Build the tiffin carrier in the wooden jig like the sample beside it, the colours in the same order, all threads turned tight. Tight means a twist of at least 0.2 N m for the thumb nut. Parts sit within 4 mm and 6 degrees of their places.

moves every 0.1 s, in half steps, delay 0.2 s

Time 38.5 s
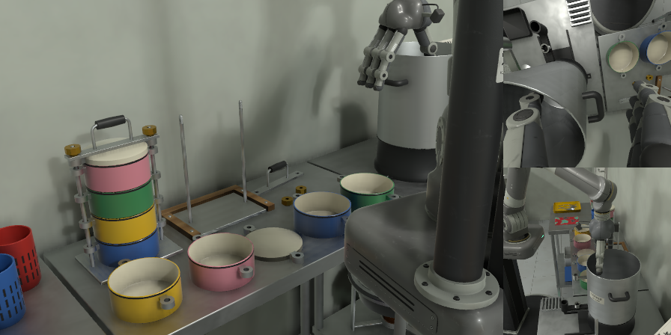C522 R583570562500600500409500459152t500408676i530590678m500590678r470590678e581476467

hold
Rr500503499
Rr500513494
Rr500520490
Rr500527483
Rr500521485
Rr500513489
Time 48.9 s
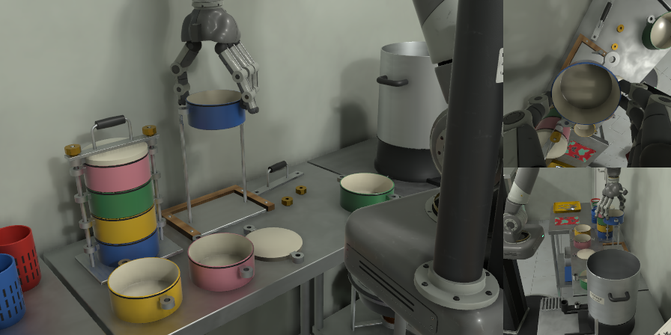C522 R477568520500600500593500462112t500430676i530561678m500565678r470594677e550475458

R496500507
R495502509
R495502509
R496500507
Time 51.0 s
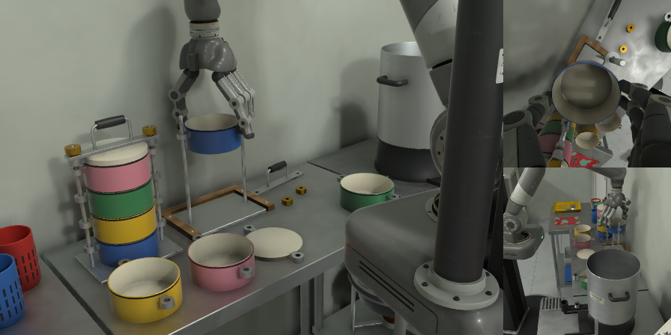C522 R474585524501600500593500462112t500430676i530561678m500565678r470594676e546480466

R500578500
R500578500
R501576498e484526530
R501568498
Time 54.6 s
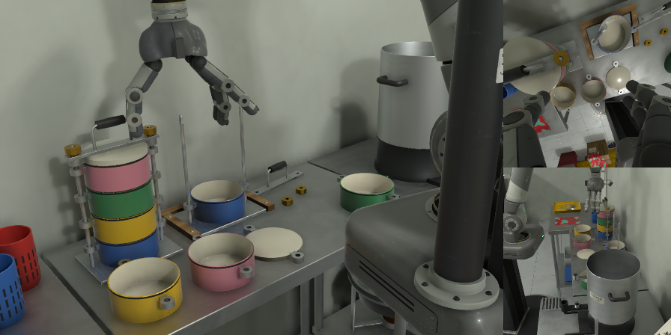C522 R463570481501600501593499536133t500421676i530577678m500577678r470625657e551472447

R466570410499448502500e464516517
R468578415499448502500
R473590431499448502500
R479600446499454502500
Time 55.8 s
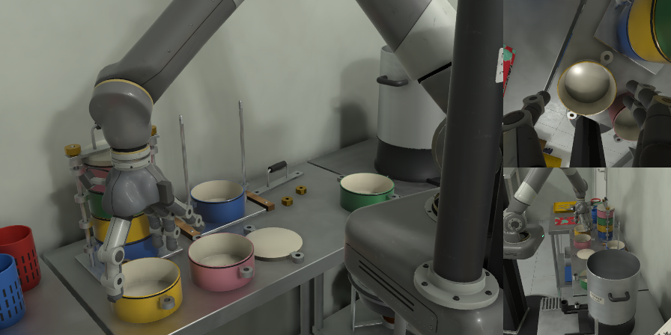C522 R449618446500600500544500590133t500421676i530577678m500577678r470625657e525486456

R501512498t500504500i500496500m500495500e494508508
R502524496t500512500i500488500m500487500
R501528498i500488500m500487500
R501522498t500509500i500495500m500494500
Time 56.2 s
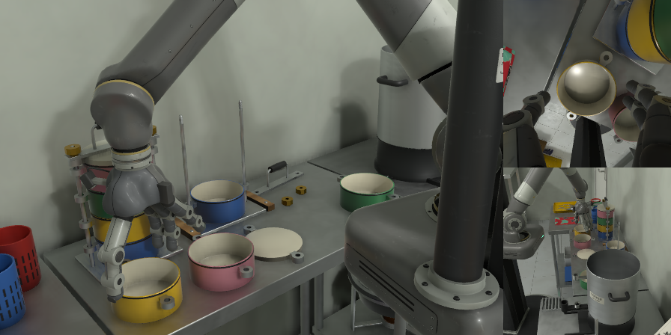C522 R449618446500600500544500590132t500421676i530576678m500576678r470625657e525486457

R500514500t500500501
R502508501t500504502i500493501m500490501r500496503
Rt500516502i500484501m500482501r500493506
R500500500t500525501i500479500m500477500r500492506
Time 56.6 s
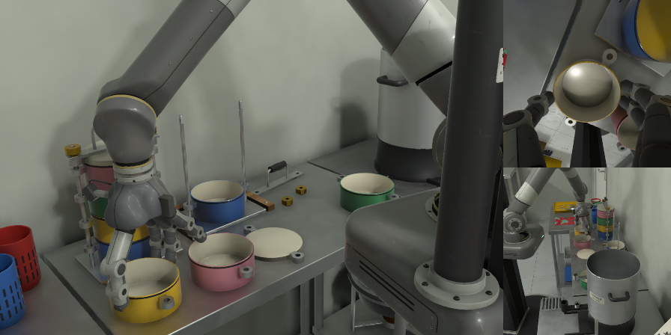C522 R449623445500600500544500590115t500430676i530567678m500568677r470625657e522488458

Rt500524501i500484500m500480501r500492506
R500496500t500525500i500481499m500478500r500492506
R500474500500504500500t500522500i500484499m500480500r500492505
R500444500500512500500t500519500i500486500m500483500r500492505
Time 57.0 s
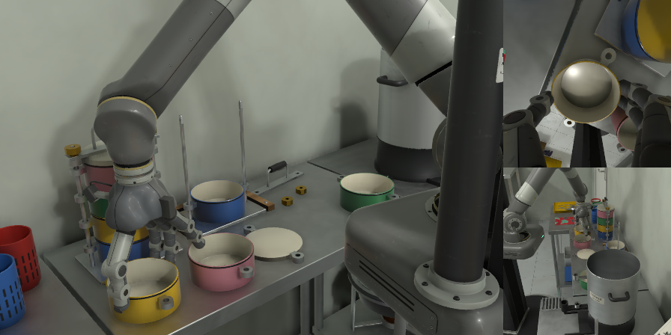C522 R449624446500600500544500590111t500430677i530562679m500564678r470616664e522489458

R503412506500528500500t500515500i500489500m500485500r500492505
R510390515500542500500t500512501i500492500m500488500r500492505
R518384525500548500500t500509501i500494500m500490500r500492505
R528388537501550498500t500507501i500495500m500492500r500491504e568460470
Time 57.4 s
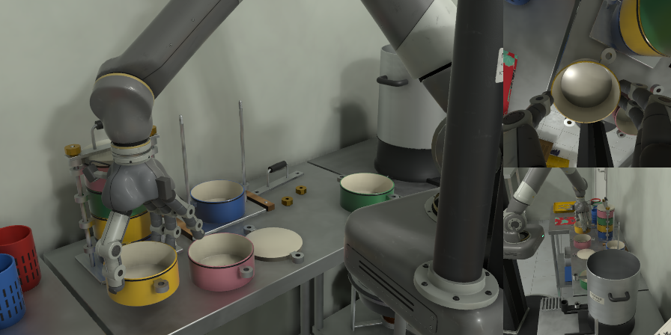C522 R450612446500600500554500584111t500430676i530562678m500564678r470606670e528483454

R537398554499550497500t500506501i500496500m500493500
R547408565498550499500t500505501i500497500m500494501r500497501
R553420575500550500500r500502499
R557432584501550498500t500507501r500504498
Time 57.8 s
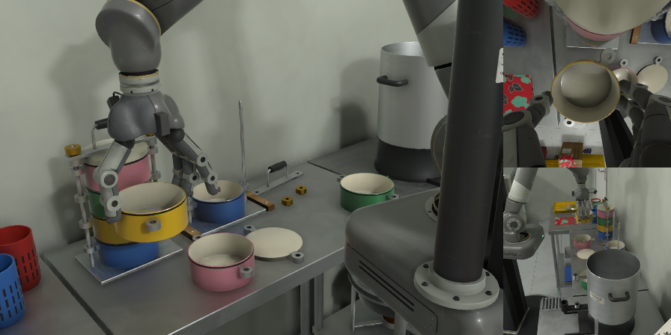C522 R456588454500600500581500558112t500428676i530562678m500564678r470596675e543474447

R558440592499550497500t500512501i500493500m500490500r500506498
R556448595501548498500t500521501i500486500m500483500r500505498
R552456602501548498500t500531500i500479499m500476499r500501500
R546468606500550500500r500497502
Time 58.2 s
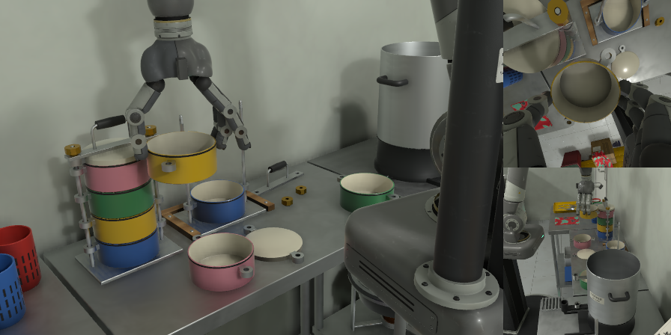C522 R468572472500600500597500523112t500428676i530562678m500564678r470599674e555469441

R537484614500550500500t500529500i500480500r500495502
R528498614501548498500t500526500i500482500m500478500
R515508609501544498500t500522501i500485500m500482500r500497501
R502514598501538498500t500516501i500489500m500486500r500497501
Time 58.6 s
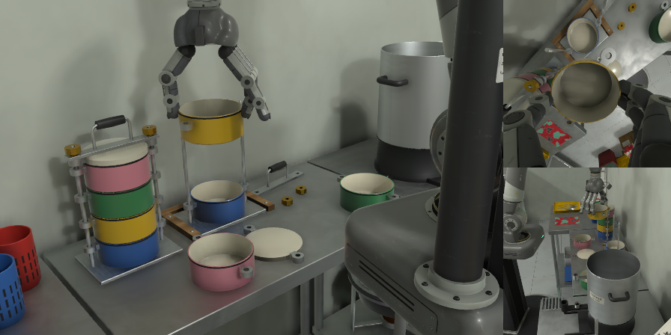C522 R477565492499600500599501489110t500430676i530561678m500563678r470600674e558469443

R489512573502526501500t500511501i500492500m500489500
R480508546502512501500t500510501i500493501m500490501
R485502519t500516501i500490500m500486500r500501500
Rt500521501i500485500m500483500r500501500
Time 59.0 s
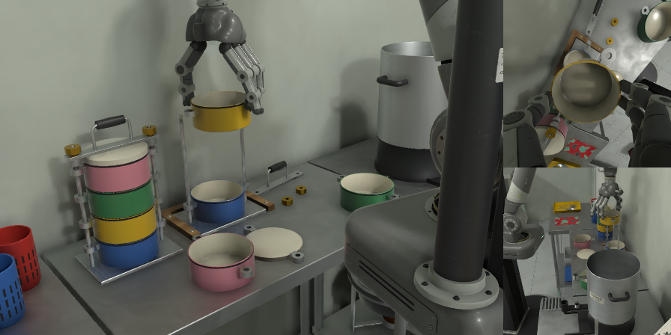C522 R479568517500600499590500457111t500429676i530562678m500564678r470595676e552474456

R501498498502500501500t500525501i500483500m500480500
Ri500483500m500480500r500499500
hold
R498498504t500524500
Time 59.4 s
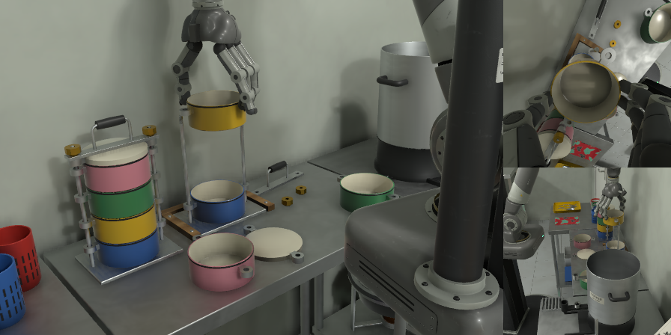C522 R477568519500600500590500456111t500429676i530561678m500563678r470595676e550475458

R496498507
R494500511500502500500
R494502508498502499500t500522500i500484500m500481500
R494500508
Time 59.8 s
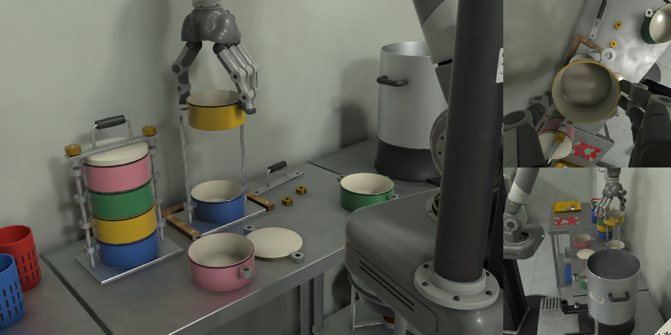C522 R477568520500600500590500456111t500430676i530562678m500564678r470594676e550475458

R494498508
R494498506t500521501i500485500m500482500
R494500506500502500500
R497504505
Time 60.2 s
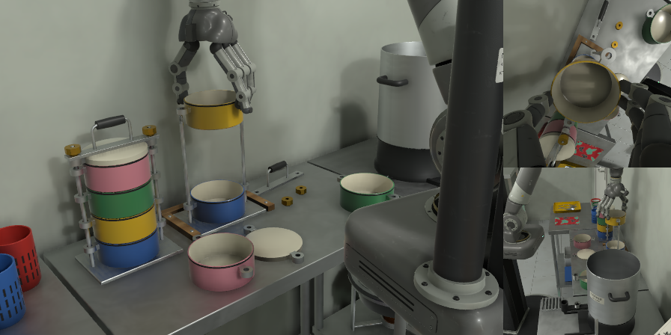C522 R475568522500600499589499455111t500430676i530562678m500564678r470594676e548477460

R498508504t500520501i500486500m500483500
R499508502
R500508500
R501506498
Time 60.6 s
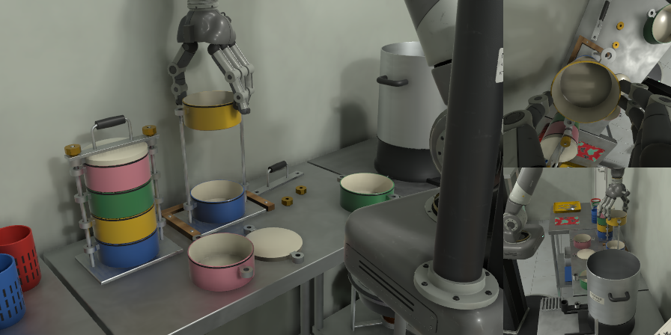C522 R474569523501600499589499454111t500429676i530562678m500564678r470594676e547478462

R501506498
hold
hold
hold
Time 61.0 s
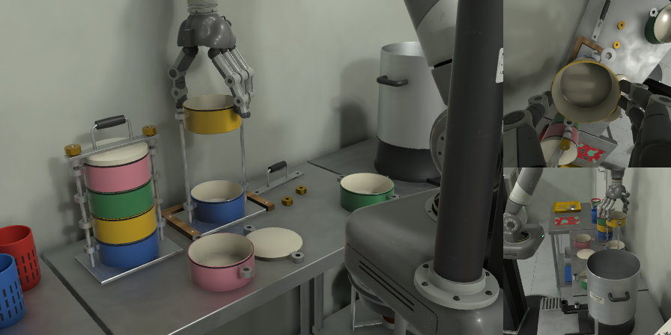C522 R474571523501600499589499454111t500429676i530562678m500564678r470594676e547478462

R500520500
R500546500e498508517
R500570500
R502582501
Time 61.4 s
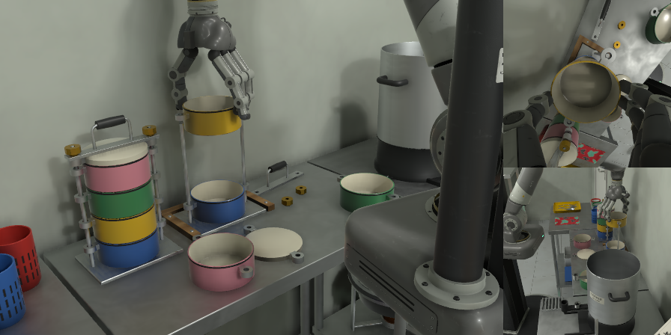C522 R474573523500600499589499454111t500429676i530562678m500564678r470594676e547478462

R500586500
R500586500
R502580501
R503570499
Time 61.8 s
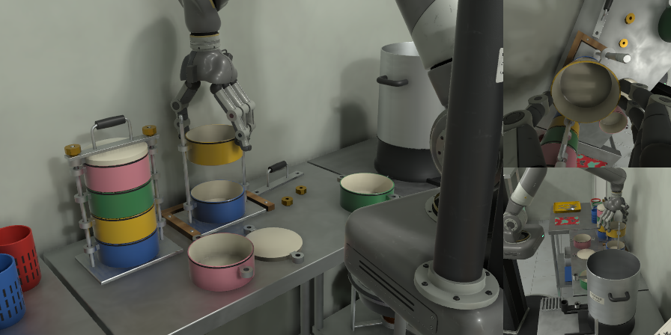C522 R474591523501600499589499454111t500429676i530562678m500564678r470594676e544482468

R501552498
R501534498
R500516500
hold
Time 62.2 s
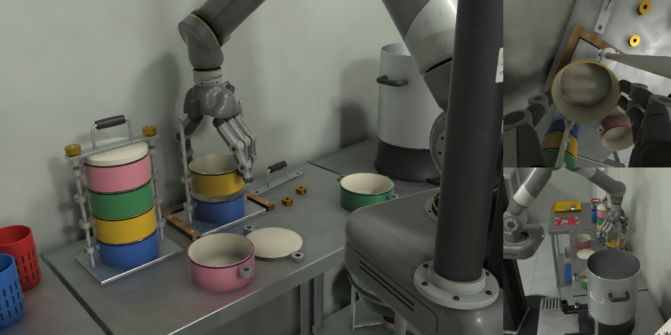C522 R474607523501600499589499454111t500429676i530562678m500564678r470594676e541486472

hold
R500500500t500515501i500489500m500487500
Rt500505500i500496500m500496500
Rt500499500i500501500m500501500
Rt500498500i500502500m500502500
R500494500t500497500i500503500m500503500
R500488500t500496500i500504500m500504500
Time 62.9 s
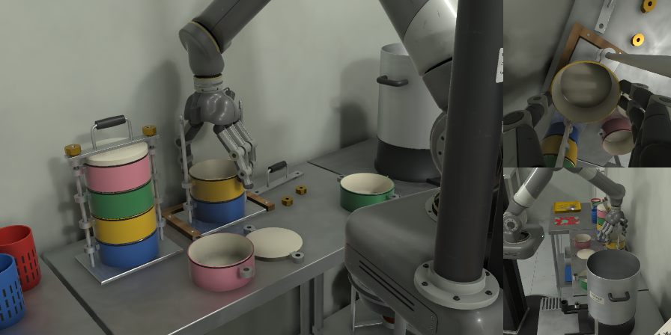C522 R474609523500600499589499454113t500428676i530563678m500565678r470594676e540487473

R502470501t500491500i500513500m500512500r500514493e512492495
R503450499t500494500i500512500m500510500r500520489e519484490
R513422498t500498500
R527404496m500502500r500515490
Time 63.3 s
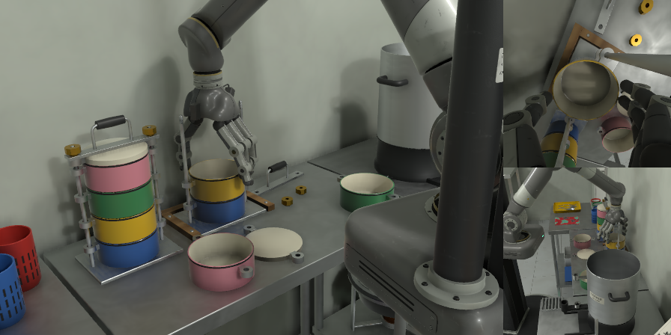C522 R474607523501600499589499454121t500425676i530566678m500568678r470595676e541486472

R549404492r500512491
R573418491r500509493
R591438490
R603456489498502499500r500502498
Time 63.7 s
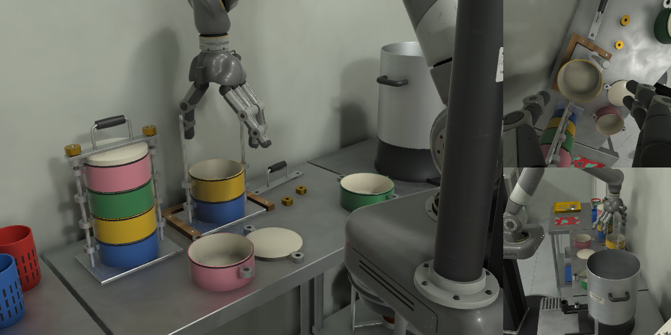C522 R480586522500600500589500454133t500420676i530577678m500577678r470620661e549478464

R608470489498514499500
R608482493499530497500r500501499
R606494500499546497500r500503497
R601508506498556499500
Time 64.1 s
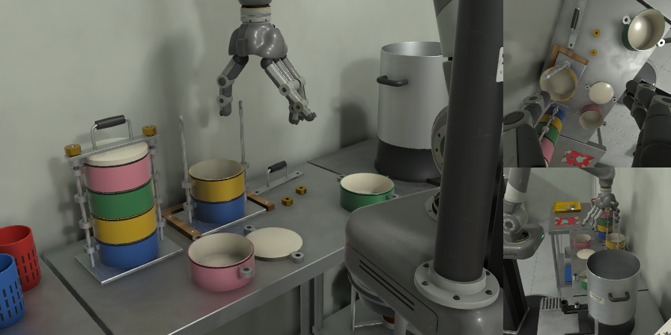C522 R502575520499600500587500450133t500421676i530577678m500577678r470622659e561470450

R599522514499558497500
R596534519499558497500
R592546524501558498500
R582550525501554498500
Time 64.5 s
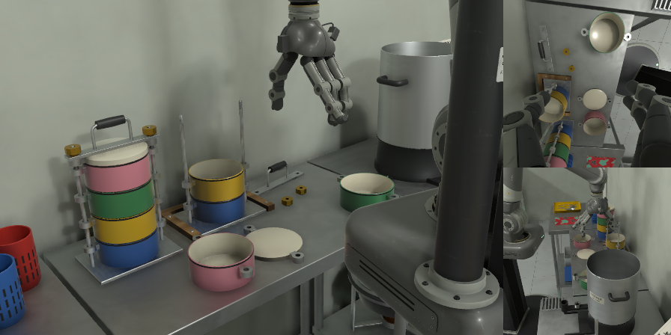C522 R525577521500600500561500421133t500421676i530577678m500577678r470622659e568467442

R553538519501538498500
R527524512500522500500
R519516508500514500500
R519516508501514498500
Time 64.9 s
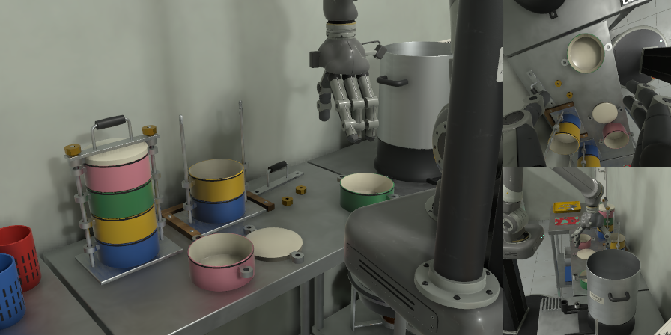C522 R542586526500600499526499403133t500421676i530577678m500577678r470622659e569468445

R519518508501514498500
R517518507500514500500
R517518507500514500500e485504508
R517518507500514500500e471504503
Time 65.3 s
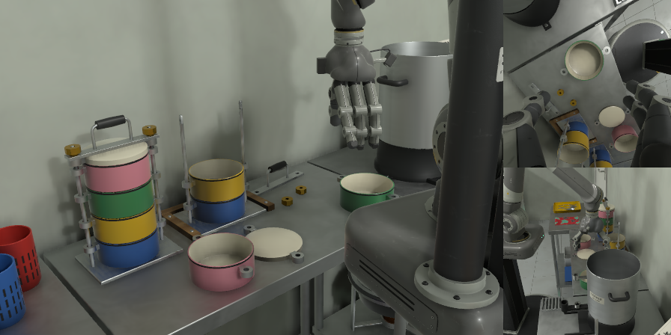C522 R546590528500600500514499401133t500421676i530577678m500577678r470622659e569469448

R514520507500514500500e466506505
R514524507501516498500e464506508
R515524506501516498500e466506509
R515524506500516500500e468508510
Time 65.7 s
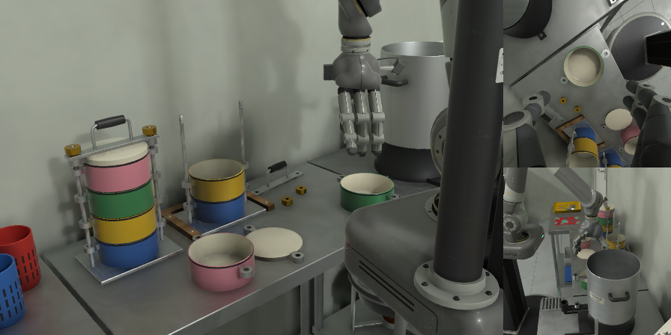C522 R550595529500600499503499400133t500421676i530577678m500577678r470622659e564470449

R515524506502518501500e469510511
R514526507502516501500e468510513
R512530507500520500500e463514519
R515554506500532500500e437528530
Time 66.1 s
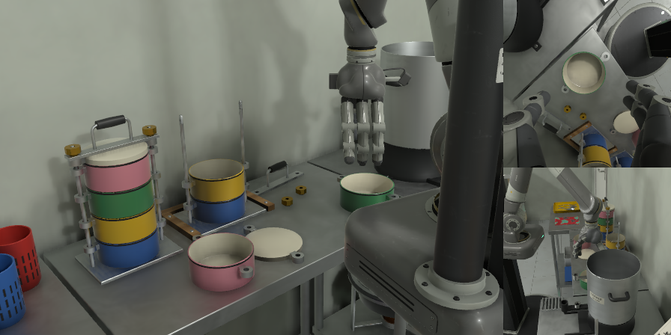C522 R553600531500600500490500401133t500421676i530577678m500577678r470622659e557472452

R515572506501540498500e419542538
R509564505501528498500e432540534
R504542502500514500500e456528524
R503520499e479512509
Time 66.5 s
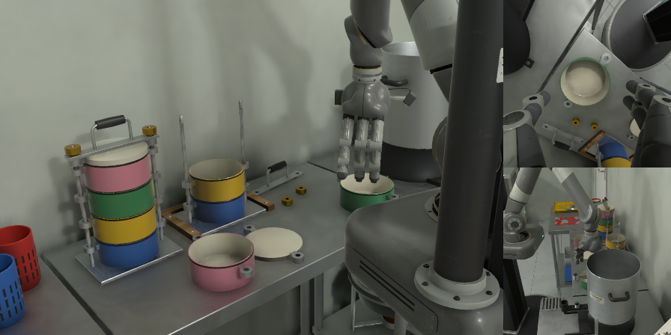C522 R556612532500600500468500405133t500421676i530577678m500577678r470622659e543478459

Re496502500
hold
hold
R501512503t500505500i500495500m500494500r500503497e485510508
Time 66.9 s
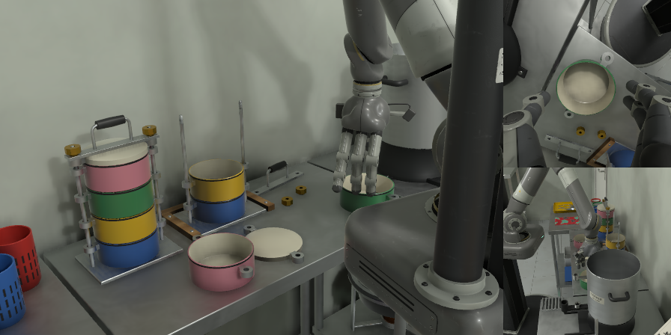C522 R556617532500600500462500408133t500421676i530577678m500577678r470622659e537482462

R500526504500498500500t500512500i500488500m500487500e471522516
R500528504i500488500m500487500e471522516
R502522501t500508500i500495500m500494500r500503497e478516511
R500514500t500499501e484512505
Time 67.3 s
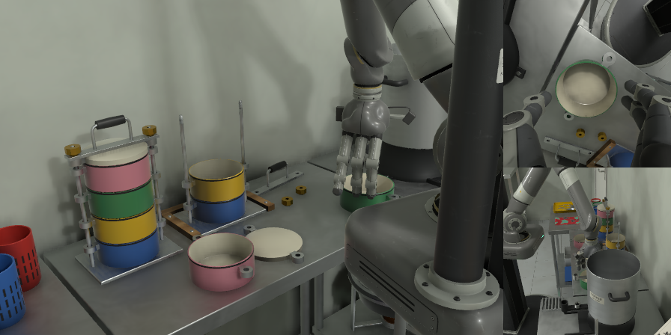C522 R556620533500600500462500407123t500425676i530572678m500571678r470622660e534484464

R498510499t500506502i500492501m500489501r500501499e486510501
R500504500t500518502i500483501m500481501r500498502
Rt500526501i500480500m500477501r500494505
Rt500523501i500485500m500480501r500492506
